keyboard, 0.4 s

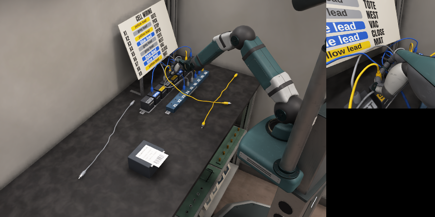R 34 940 1479, -66 74 11, 8 -7 99, 3, tips 19 32 108, 18 55 110, 6 45 63. Base. Camera 1027, 0 63 77, 100 0 0

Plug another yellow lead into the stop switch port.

> d1 f8 s2 x3
